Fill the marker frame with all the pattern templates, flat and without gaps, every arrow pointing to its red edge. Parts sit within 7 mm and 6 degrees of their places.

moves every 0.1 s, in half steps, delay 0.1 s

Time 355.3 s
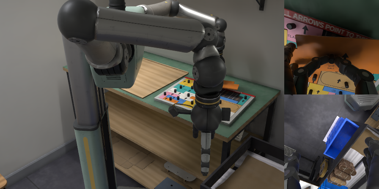C529 R536636411500600500515500599126t500425645i523574647m500574647r477574647e462545418 L596698644498600498588501453007t500513644i523423645m500489646r477422645e534600677

L522504471499530499500
L513514482500518500500
L506524492500510500500
L502526496
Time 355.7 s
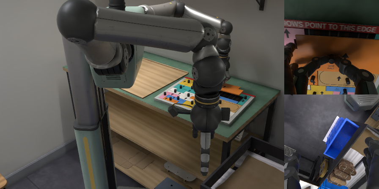C529 R535636411501600500515500599126t500425645i523574647m500574647r477574647e462545418 L601700639497600498577501436007t500513644i523423645m500489646r477422645e542601671

L497526500
L499524501
L499516501
hold
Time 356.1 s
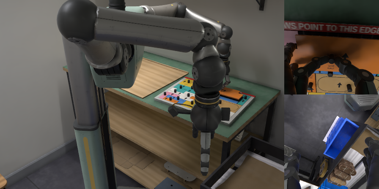C529 R535636411501600500515500599126t500425645i523574647m500574647r477574647e462545418 L601706638497600498576501436007t500513644i523423645m500489646r477422645e543604670

hold
hold
L501500501
L504502504501500501500
L503500503
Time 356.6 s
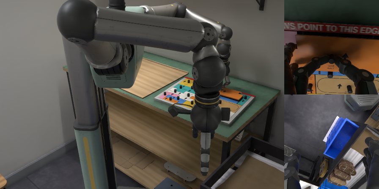C529 R535636411501600500515500599126t500425645i523574647m500574647r477574647e462545418 L601707639497600498576501436007t500513644i523423645m500489646r477422645e543604670

L501500501
L500502503
L499504501
L497504500
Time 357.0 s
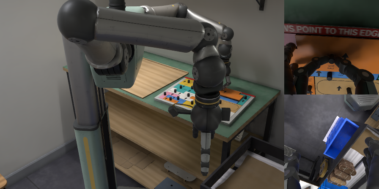C529 R535636411501600500515500599126t500425645i523574647m500574647r477574647e462545418 L602708639497600499576502436007t500513644i523423645m500489646r477422645e544605668

L497504500
L499502501
L499502501
L497502500
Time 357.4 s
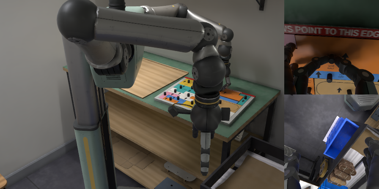C529 R535636411501600500515500599126t500425645i523574647m500574647r477574647e462545418 L602709639497600499577502436007t500513644i523423645m500489646r477422645e544605668

L497502500
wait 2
Lt500484492m500525487
Lt500494498m500509497
Lt500501500m500500501
Lm500499500
L497500500
